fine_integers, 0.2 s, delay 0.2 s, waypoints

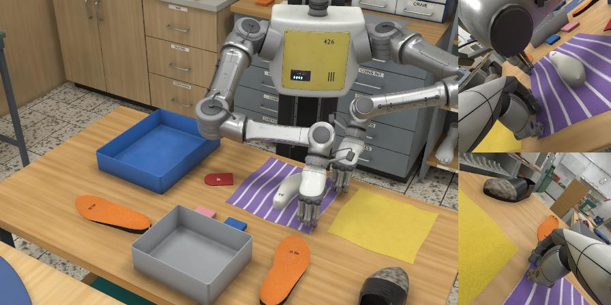R 687 -4 16, 1 0 -100, 97 -24 1, 13, tips 16 37 134, 25 66 135, 6 64 135, -11 61 131. L 522 78 17, 3 0 -100, -94 33 -3, 24, tips 14 -24 135, 25 -64 136, 6 -64 135, -11 -64 131. Base. Camera 1933 -122 1051, -83 -8 -55, -9 100 0
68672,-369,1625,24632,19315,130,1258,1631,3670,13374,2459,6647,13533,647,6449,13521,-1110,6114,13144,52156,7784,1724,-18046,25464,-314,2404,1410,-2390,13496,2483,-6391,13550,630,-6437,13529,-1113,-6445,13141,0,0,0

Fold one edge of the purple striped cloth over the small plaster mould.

68236,-8,1225,24710,19201,139,117,1666,4082,13462,2462,5814,13541,647,5631,13524,-1110,5322,13152,52990,7460,1124,-18041,25390,-458,532,1594,-3433,13425,2488,-5531,13561,629,-5618,13536,-1112,-5624,13147,3,-36,3
